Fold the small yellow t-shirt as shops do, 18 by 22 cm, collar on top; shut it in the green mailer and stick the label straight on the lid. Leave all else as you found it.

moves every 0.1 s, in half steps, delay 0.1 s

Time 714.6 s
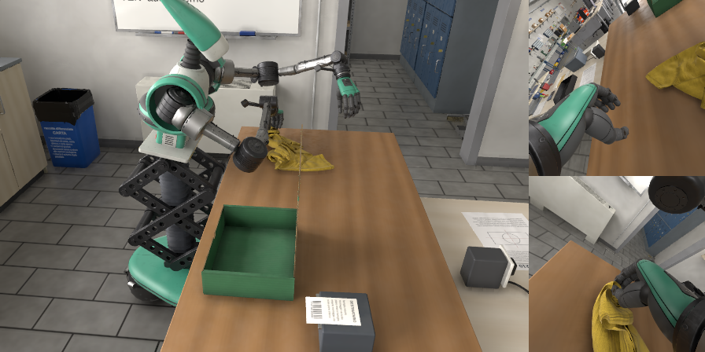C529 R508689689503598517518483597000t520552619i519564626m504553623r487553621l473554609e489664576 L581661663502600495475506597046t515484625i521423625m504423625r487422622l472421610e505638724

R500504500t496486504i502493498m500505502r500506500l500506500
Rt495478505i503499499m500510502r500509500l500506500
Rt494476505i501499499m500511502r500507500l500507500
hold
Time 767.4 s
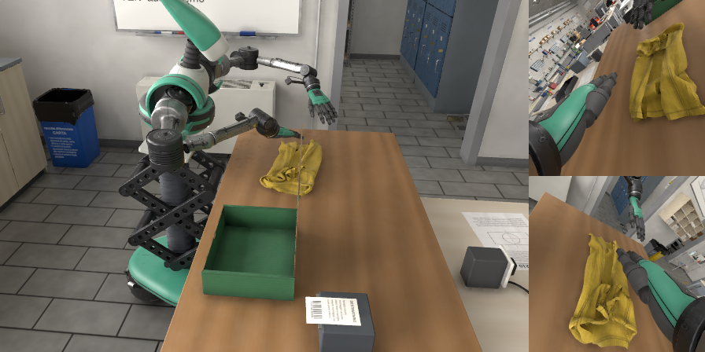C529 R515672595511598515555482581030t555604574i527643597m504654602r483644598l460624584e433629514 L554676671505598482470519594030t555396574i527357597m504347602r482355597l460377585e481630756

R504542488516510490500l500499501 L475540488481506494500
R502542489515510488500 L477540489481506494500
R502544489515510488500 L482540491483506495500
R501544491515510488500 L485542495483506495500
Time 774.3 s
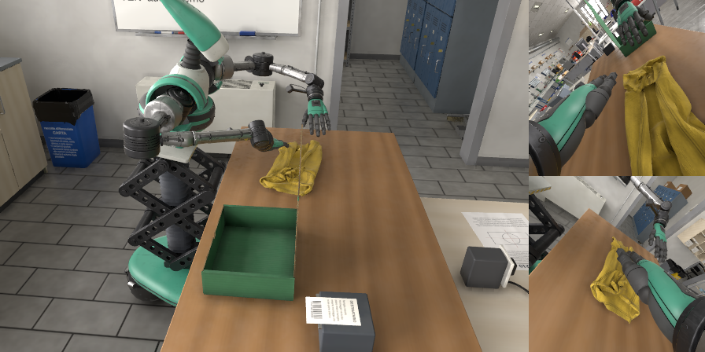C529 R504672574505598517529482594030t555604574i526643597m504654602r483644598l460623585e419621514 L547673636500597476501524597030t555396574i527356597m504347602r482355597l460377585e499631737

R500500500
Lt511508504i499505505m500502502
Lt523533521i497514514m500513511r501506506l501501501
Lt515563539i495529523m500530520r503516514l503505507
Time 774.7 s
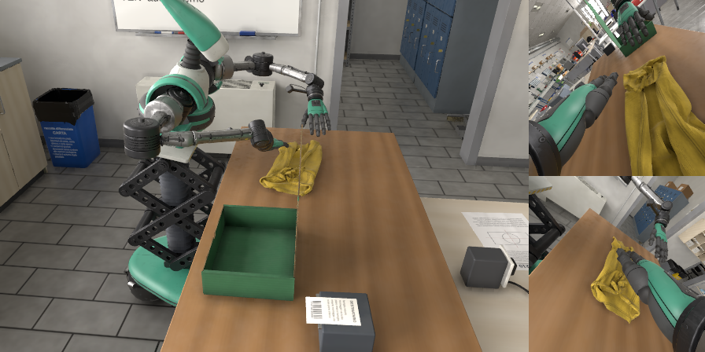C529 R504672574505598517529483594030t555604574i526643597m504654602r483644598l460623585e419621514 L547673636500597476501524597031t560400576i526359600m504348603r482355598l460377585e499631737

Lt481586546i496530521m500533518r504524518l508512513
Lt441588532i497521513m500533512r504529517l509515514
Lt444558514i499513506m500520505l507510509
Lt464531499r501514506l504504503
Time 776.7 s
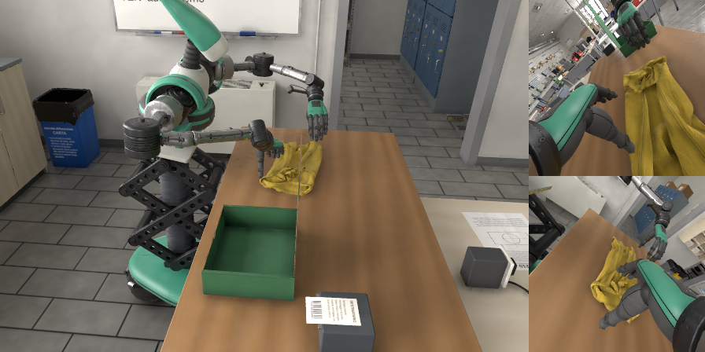C529 R504672574505598517529483594096t515490624i521605625m504604625r487605622l472603603e419621514 L547673634500597476501524597096t516510624i521399626m504395625r487395622l472396603e499631736

R500502506t500505501i500499500m500499500r500497500l500498501 L493498456502504499500t499496501m499500500r500503500l501503502
R501502508t500512502i500498500m500497500r500495500l500496502 L492500448502506499500t500487502i500505501m500503500r500505500l501504502e522492460
R501502508t500503500i501502499m500496500r500496500l500499501 L494502445502506499500t500497500i500503500m500505500r500504500l500502501e523490456
R500502506t500503500m500495500r500496500l500499501 L492500446502506499500t500497500i500504500r500504500l500504502
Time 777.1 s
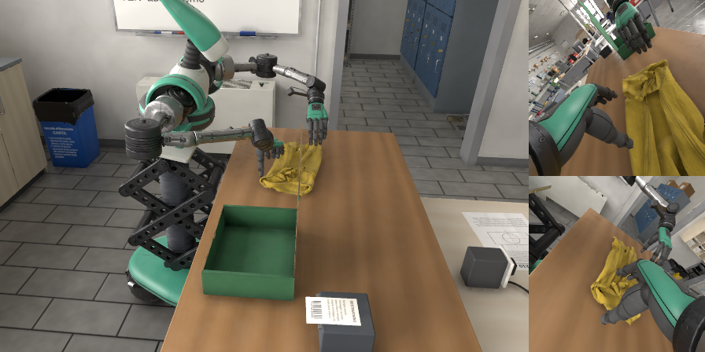C529 R504672576505599516529483594085t515498625i520596627m504602625r487600622l472600605e420622514 L545673624499597477505523597088t515502625i521401626m504398625r487399622l473401605e503631730

R500502506498500501500t500499499m500495500r500496500l500497502 L492500448502506499500t500501499i500502499m500505500r500504500l500502501
R499504509t500502499i500502498m500495500r500496500l500497502 L490502448502506499500t500498500i500503500m500505500r500504500l500504502
R501504508t500503499i500498498m500495500r500496500l500497502 L492502448502506499500t500497500i500504500m500505500r500504500
R501506508t500504500m500495500r500496500l501496502 L492502448502506499500t500497500i500504500m500505500r500504500l500504502
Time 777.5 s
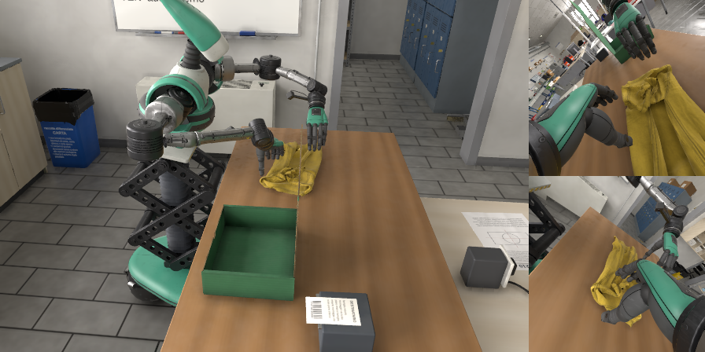C529 R504673577504599515529484594081t515500624i521596627m504596625r488596622l472597606e421622514 L543674613498598479509521597082t515501625i521404626m504404625r488404622l472405607e507630720

R501506508498500501500t500504500m500495500r500496500l501496502 L492502448502506499500m500505500r500505500l500503501
R499506509t500506500i500496500m500495500r500495500l500496502 L492504448502506499500t500498500i500503500m500505500r500505500l500504501e510494450
R499504509i500495500m500495500r500495500l500496501 L492504448502506499500t500498500i500504500m500505500r500505500l500503501
R501506508t500505500m500495500r500495500l500495501 L491502450502506499500t500495500i500504500m500505500r500505500l500505501
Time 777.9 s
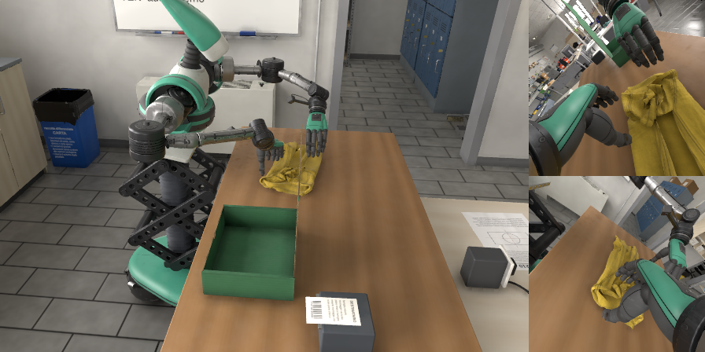C529 R504674579504599514529485595070t515505624i521591626m504590625r488590622l472592608e422623514 L542675602497598481514519597073t515498625i521409626m504410625r488410622l473410608e510630710

R501508508498500501500t500504500i500496500m500495500r500495500l500495501 L491506450504506499500t500492500i500504500m500505500r500505500
R501506510t500505500i500495500m500495500r500495500l500494501 L493506449504506499500t500496500i500504500m500505500r500505500l500505500
R501508510m500495500r500495500 L492508448504504499500i500504500m500505500r500505500l500503500
R501510508t500504500i500496500m500495500r500495500l500496500 L490508448504504499500t500498500i500504500m500505500r500505500l500504500
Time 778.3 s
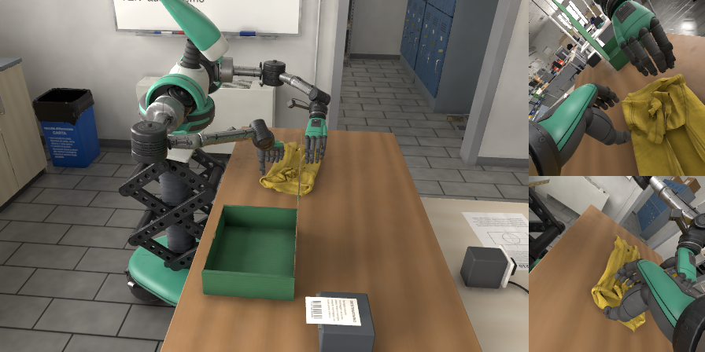C529 R504676581503599513529486595059t515511624i521585625m504584625r488584622l472585609e424624514 L540676592497599483518517597062t515492625i521414626m504416625r488416622l473415609e511630699

R499512509t500504500i500495500m500495500r500496500l500497500 L491512450i500504500m500504500r500504500l500503500
R499514509t500504500i500495500m500495500r500495500l500497500 L491516450504502499500t500495500i500504500m500505500r500505500l500504500e496498446
R501516510t500504500i500495500m500496500l500496500 L492518452504502499500t500492500i500505500l500503500e495498443
R501516510t500504500i500495500m500496500r500495500 L492518452504504499500t500495500i500505500m500505500r500505500l500504500e490502442
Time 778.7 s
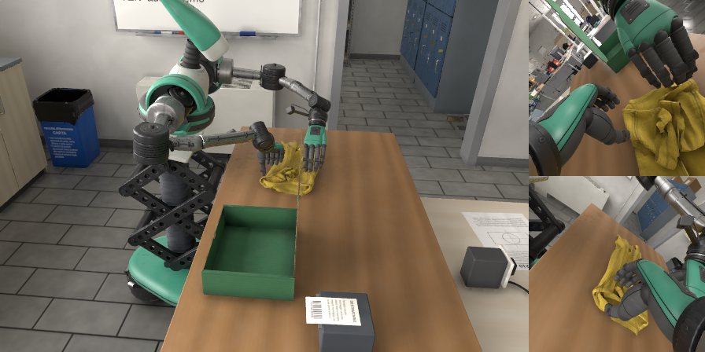C529 R504679583504599513529486595049t515515624i521579625m504578625r488578622l472581610e425625513 L538679582497599486520514597053t515489625i521419626m504422625r488421622l472420609e510631687

R501514508t500504500i500495500r500497500l500497500 L491518456504504499500i500505500r500503500
R501514508t500507499m500498499r500497500l500497500 L492518465t500496500i500505500m500503500r500503500l500503500
R500510506t500501500m500498500l500499500 L495512472
R499506504t500504500i500497500l500498500 L498508482502500499500t500496499
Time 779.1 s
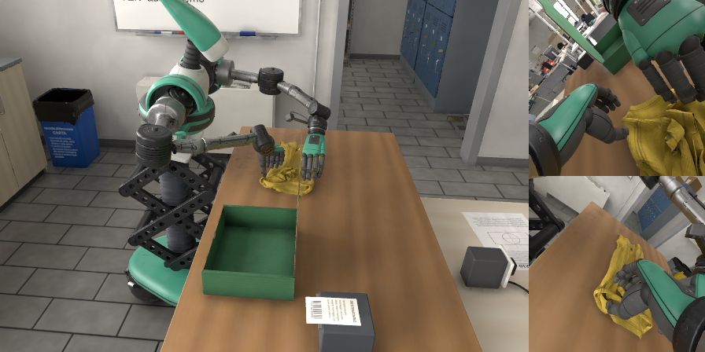C529 R505682584503599513529486595038t515521624i521574626m504574625r488575622l472577610e427626513 L537683573497599489522512597043t515483625i521425626m505426625r488425622l472423609e508632676

Rt501513497i500491498m500495499 L499502490t500488498i500507499m500503499
Rt500499500i500499500m499500500 L499500496t500499500i500501500m499500500
R500500500i500502500m500501500
Rt499492502i500505501m500502501 Li500497500
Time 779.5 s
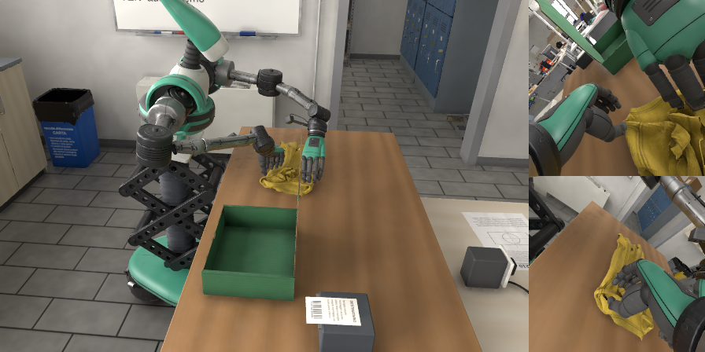C529 R505683585503599513529486595030t516526623i521569625m504572625r488574622l472576610e427627513 L537683571497599490522511597033t515476624i521429625m504428625r488426622l472424609e507632673

Rt499496501i500504500m500502500r500501500l500501500 Li500498500m500499500
R500502500i500502500m500501500 L500502500
R501506497t500498500i500503500m500502500r500502500l500503500 L501506497502500499500i500499500r500499500l500499500
R502510495t500497500m500503500r500503500 L501512497m500499500
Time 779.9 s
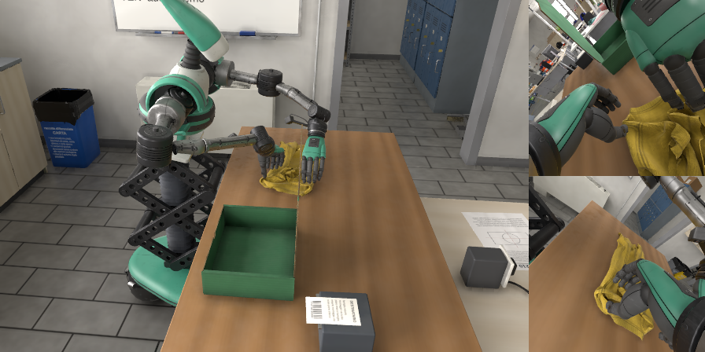C529 R505683585503599513529486595040t515520625i521574625m504574625r488575622l472576610e427627513 L537684571497599490522511597038t515480625i521427625m504426625r488426622l472424609e507632673

R502512495i500502500 L501516497504502499500t500502500i500498500r500498500
R502516495t500495500i500504500m500505500r500504500l500504500 L503520497506500498500m500499500l500499500
R503520497t500498500i500502500m500502500r500502500l500502500 L502522495506500498500i500499500
R501522497t500497500i500504500m500503500r500503500l500504500 L501524497508500497500
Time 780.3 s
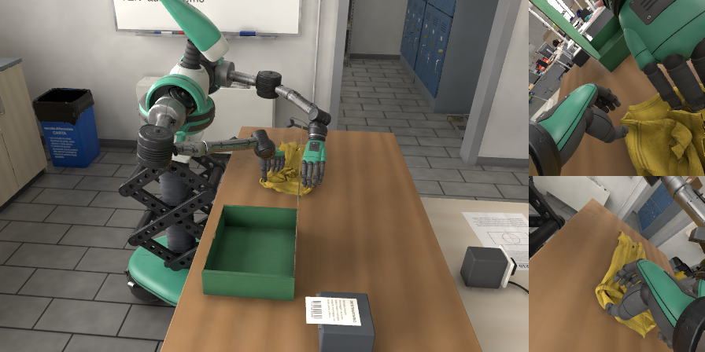C529 R505686583503599513529486595047t515516624i521578625m504578625r488578622l472580610e427627513 L537687571498600493523507597041t515481625i521425625m504425625r488424622l472423609e505633670

R500522500i500502500 L499524498508500497500
R500520500 L499522498506500498500
R500518500 L500518500506500500500
R500514500 L500514500
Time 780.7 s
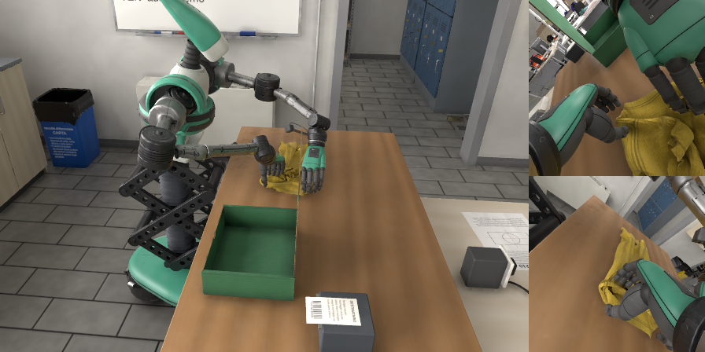C529 R506691583503599513529486595051t515514624i521580625m504580625r488580622l472583610e428628514 L537692570500600497523503597042t515482625i521425625m504425625r488424622l472423609e504635666

R498510501 L497508499504500499500
R498506501 L500504500
hold
hold
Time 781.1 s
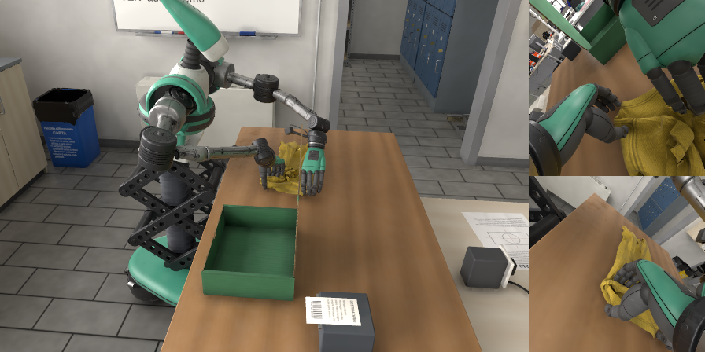C529 R506693583503599513529486595051t515514624i521580625m504580625r488580622l472583610e429629514 L537694570500600500523500597042t515482625i521425625m504425625r488424622l472423609e503635664

hold
R500500500 L500502500
R500502500 L500504500
hold
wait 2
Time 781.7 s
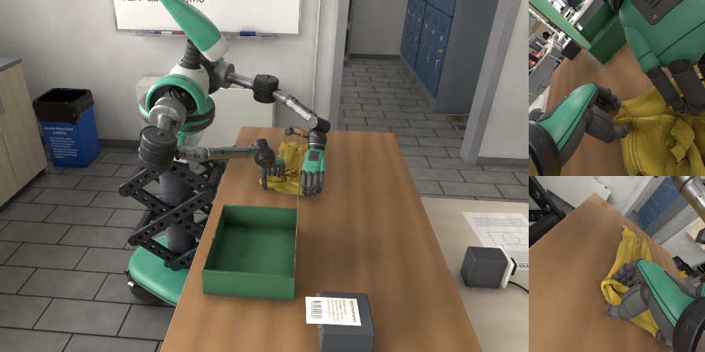C529 R506693583503599513529486595051t515514624i521580625m504580625r488580622l472583610e429629514 L537695570500600500523500597042t515482625i521425625m504425625r488424622l472423609e503636664

hold
R500500500
R500502500 L498502501
R500504500 L498504501
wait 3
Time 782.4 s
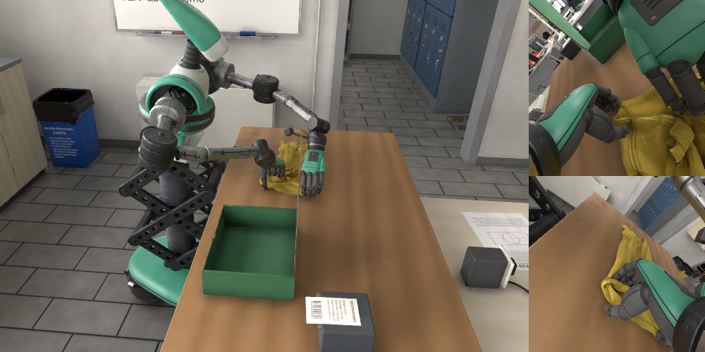C529 R506694583503599513529486595051t515514624i521580625m504580625r488580622l472583610e429629514 L537695571500600500523500597042t515482625i521425625m504425625r488424622l472423609e503636664

L500504500
Rt501499500 L500506500t500500499
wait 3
R500502500t500502500i500497500m500497500r500498500l500499500 L501502502t500498500i500502500m500502500r500502500l500502500
Rt500506500m500499500r500494500l500494500 Lt501494500i500504500r500506500l500506500
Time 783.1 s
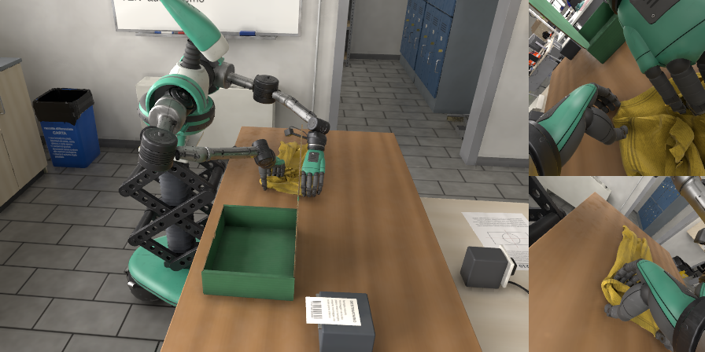C529 R506694583503599513529486595052t515514624i521580625m504580625r488580622l472583610e429629514 L537695571500600500523500597042t515482624i521425625m504425625r488424622l472423609e502636664

R500504500t501520497i500490499m500495499 L501504504t502478496i500512498m500506499r500506500
Rt502527494i500487498m500493499r500495500l500494500 L501504504t504463488i500519495m501510497r500505500l500505500
R500504500t503535488i499481496m500488498r500496500l501495500 Lt505460483i499522493m501513496r500505500l500504500
Rt504534485i499479494m500486497r500494500l501494500 L501500502t503472486i499517494m500512496r500506500l500506500
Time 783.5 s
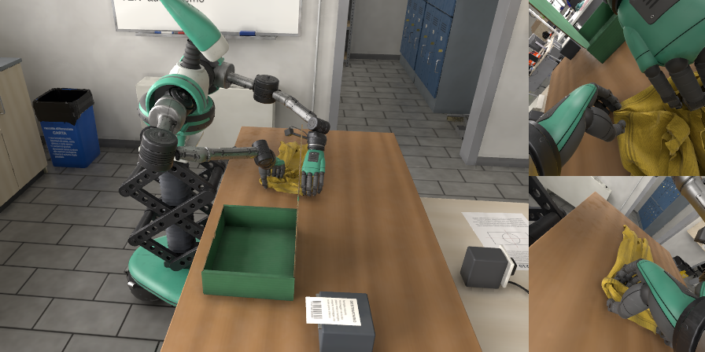C529 R506694583503599513529487595029t516530622i521571624m504576624r488575622l472577610e429630514 L537696571500600500523500597015t516464621i521436624m504431624r488430622l472428609e503636664

R499500498t503523490i499483495m500488497r500493500l500493500 L501498504t502485493i499513496m500508498r500507500l500507500
Rt502513495i500486496m500491498r500492500l500492500 Lt502488495i500513496m500505500r500506500l500506500
R499502498t501509496r500493500l500493500 L501500504t501490496i500513496r500505500l501505500
Rt501510496i500485496m500494500r500494500l500494500 Lt501489496i500514496m500505500r500504500l501504500
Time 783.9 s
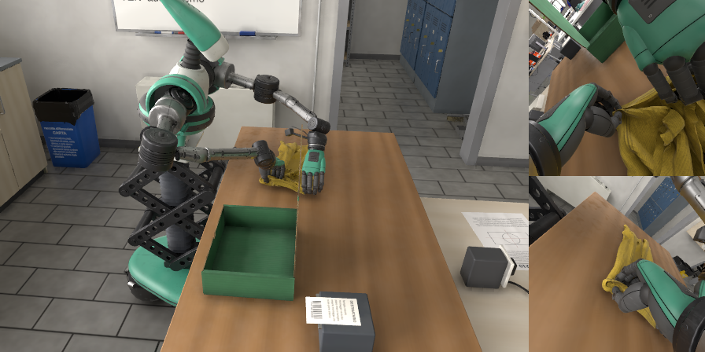C529 R506694583504599513529486595000t517549617i520564624m504564622r488567622l472569610e429629514 L538696572500600500523500597000t517453618i520438624m504440622r488437622l472436609e503636665

Rt501509496r500495500l500496500 Lt501490496r500503500l500503500
Rt501508497l500497500 L499500503t501491496i500513496r500503500l500503500
Rt502516492i499481493m501492497r500497500l500497500 Lt501486493i499517494m500506498r500503500l500503500
R499502498t502516492 L501502502t501486494i499516495
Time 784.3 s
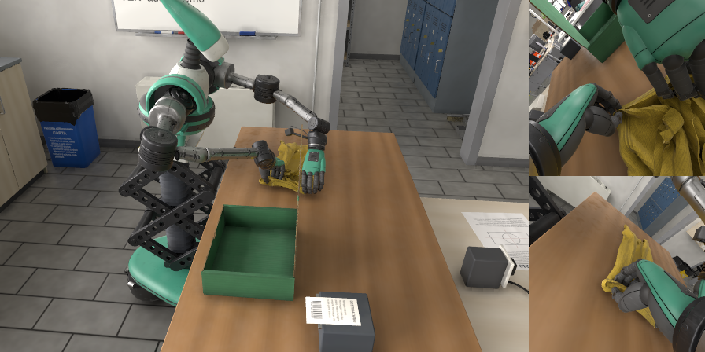C529 R506694583504599513529486595000t517548618i521563624m504562624r488561622l472563610e429629514 L538696572500600500523500597000t517453619i521439624m504442624r488442622l472440609e503636666

Rt501515493i500482494r500498500l500498500 L501502502t501487495r500502500
Rt503520489i500478492m500490497r500498499 Lt503478488i499521492m501508497l500501500
Rt503521487i500476491m500489496l500498500 L501502504t503477487i499522491m501509497r500502500l500502500
R499502498t503522487r500498500 Lt503476486i499523490
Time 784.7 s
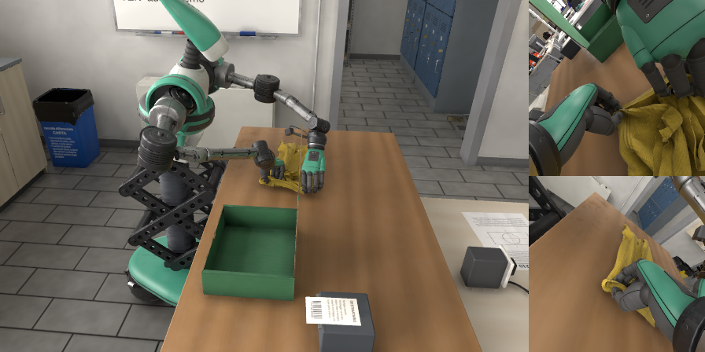C529 R505694583504599513529486595000t517549618i521563625m504562624r488559622l472560610e429629514 L538696572500600500523500597000t517453619i521439625m504443624r488444622l472442609e504636666

Rt503523486i500475490m501489496r500498500l500498499 L503502503t503474484i499525489m500510495r500502500l500502500
Rm501489496r500497500 Lt503473483m500510495
Rt502524486i495475490m501488496l500498500 Li499526489r500502500l500501500
Rt503524486i489481492m501488495r500497500l500498500 Lm501510496l500501500
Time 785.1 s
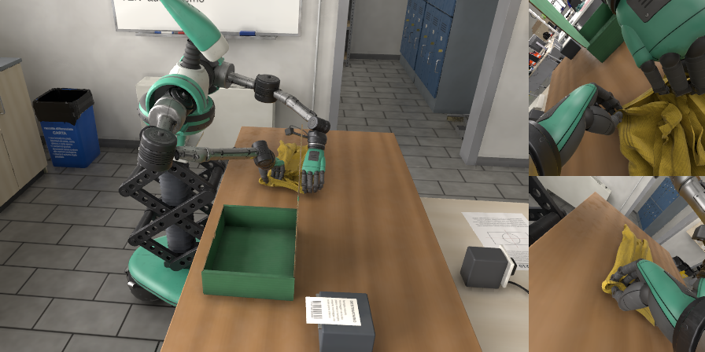C529 R505694583504599513529486595000t518550618i531558624m504560624r488557622l472558609e429629514 L538696573500600500523500597000t518453619i522439625m503444624r488446622l472445609e504636667

Lt503473484l500501500
Rt504525485i491479491m501487495r500497500l501498500 Li495525489m502510496r500501500l500502500
Ri496475489 Lt503472483i495525489m501511495r500501500
Rm501486494l500498500 Lm501511495
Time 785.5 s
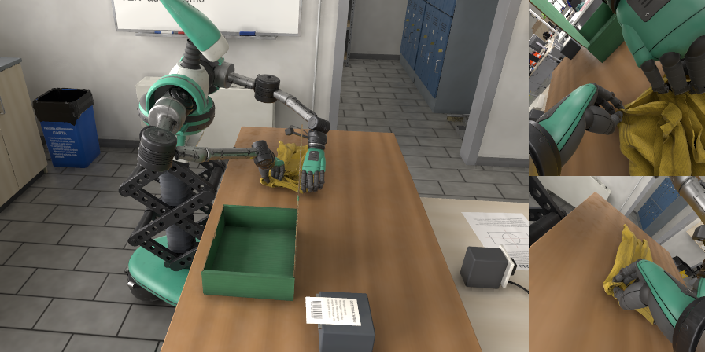C529 R505694583504599513529486595000t514551618i524560626m504560625r487555622l472556609e429629514 L538696573500600500523500597000t518452620i525440626m504445624r488448622l472446609e504636667

Rt506525484r500498499 Li497527488r500501500
Rt507525484 Lm502511495l500501500
Ri499474488r500498499 Lt505472482i500528487r500501500
hold
Ri499474488
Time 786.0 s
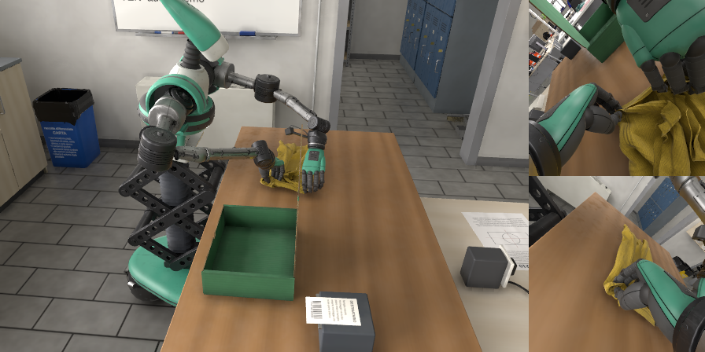C529 R505694583504599513529486595000t512551618i521560626m503560626r487554622l472554609e429629514 L538695573500600500523500597000t517451620i520439626m504445625r488450622l472448609e504636667

Lm501512494
hold
Li499528487
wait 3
R500498500 L501498502500500500500
R500492500 L499492503498500501500
R501484502 L499482504e506486513
R501476504m502485493 L499474504496500501500e507482514
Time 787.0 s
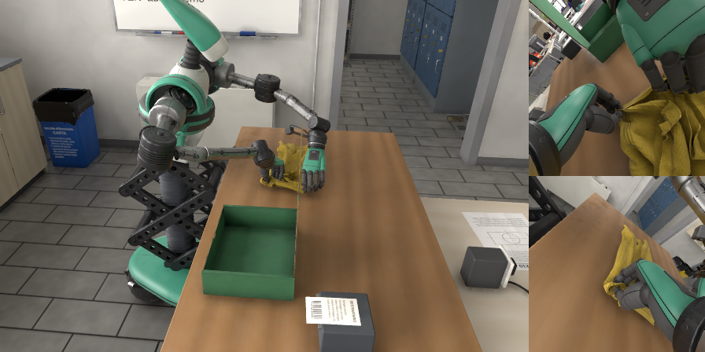C529 R505694583504599513529486595000t512551618i521560626m503560626r487554622l472554609e428629514 L538695573500600499523501597000t517451620i522440626m504445625r488450622l472448609e504636668

R499468504 L500468506496500501500
R499466504 L501466508494500502500
R501464508500498500500 L501462508494500500500
R501464510 L501462510494498500500
